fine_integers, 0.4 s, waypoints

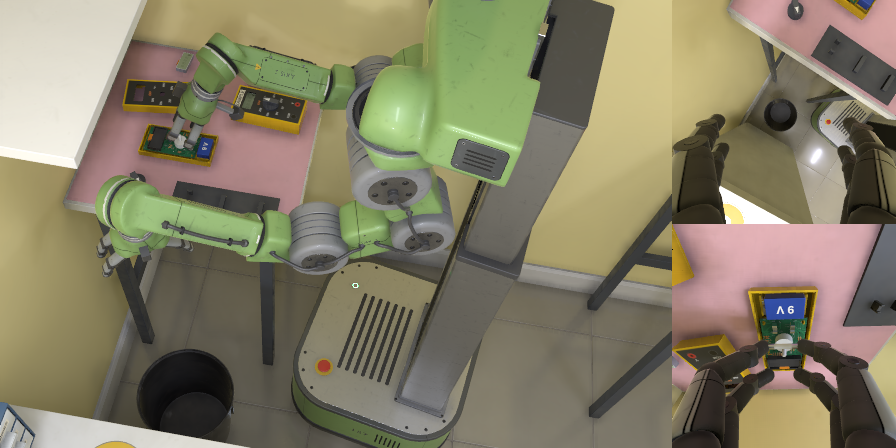R 549 -24 63, 37 8 -92, -19 98 1, 29, tips 18 -23 146, 18 22 147, -18 19 146, -18 -20 146. L 460 299 141, 15 -21 -97, -76 -65 3, 126, tips 18 74 147, 18 -74 147, -18 -74 147, -18 74 147. Base. Camera -10 858 1366, 12 -51 -85, -94 -33 7
54894,-2364,6306,-2563,27398,586,2896,1845,-2307,14648,1842,2189,14683,-1842,1854,14569,-1842,-1960,14573,45980,29950,14138,27215,-12447,3361,12610,1842,7400,14657,1842,-7406,14654,-1842,-7406,14654,-1842,7408,14654,0,0,0

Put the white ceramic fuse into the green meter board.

54850,-2231,4488,-2555,27454,473,1405,1845,-1765,14582,1842,1492,14527,-1842,1535,14523,-1842,-1642,14527,46030,30008,14078,27222,-12452,3370,12610,1843,7400,14657,1842,-7407,14654,-1842,-7407,14654,-1842,7408,14654,47,-58,0
